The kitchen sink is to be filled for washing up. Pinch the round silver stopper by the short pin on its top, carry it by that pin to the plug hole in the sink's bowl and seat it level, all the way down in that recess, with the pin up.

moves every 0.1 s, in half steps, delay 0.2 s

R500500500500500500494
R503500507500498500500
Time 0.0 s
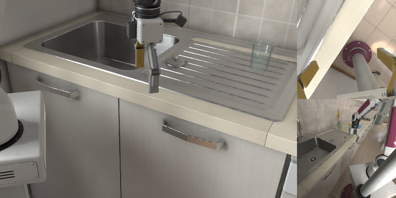C530 R497607467500600500525500403144

R506500515500496498476
R514498537503492496500
R522498563503486492460
R532498589506480491472
R537498606506476489470
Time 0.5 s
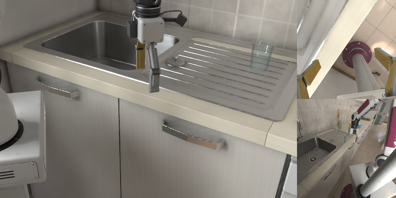C530 R498607470501600501527500404113

R541498617508472489500
R542498623508472487467
R542496623508472487500
R544496625508472487500
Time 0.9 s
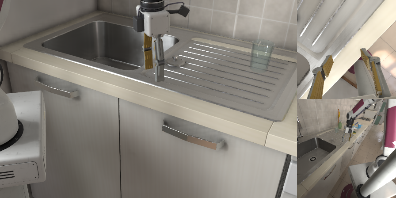C530 R504607487507600504540501408070

R544496623508470487500
R544498625508470487500
R541498619508472487500
R538498610508474487500
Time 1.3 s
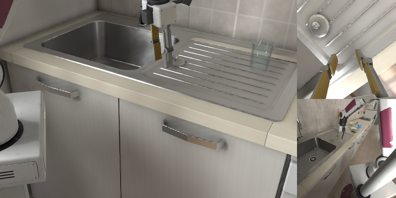C530 R511606507512599509554501416050

R532498589508480489500
R521498565505486493500
R514498539505492495500
hold
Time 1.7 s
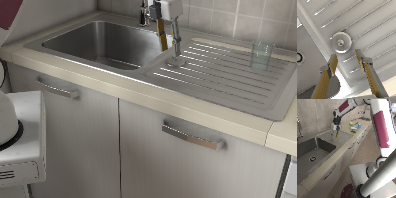C530 R517606524517598514565500424050

R503498507502498498500
hold
hold
R500500500
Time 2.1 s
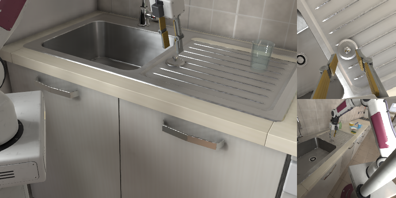C530 R519605528518597516567500426050

R500502500
R504510503
R508520503
R511536506
R513546508
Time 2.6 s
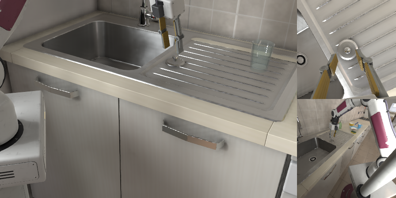C530 R519607528518597516567500426050

R513546508
R511534508
R506520503
hold
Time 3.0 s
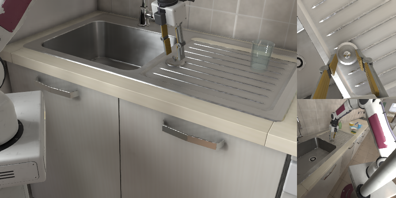C530 R521613529517597516567500426050

R500504500
R500502500500500498460
R500500500500500500460
R500500500500500500460
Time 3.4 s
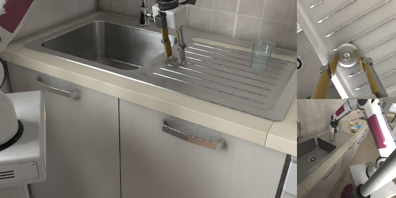C530 R521615529518597516567500426050

hold
R500500500500500500477
hold
hold
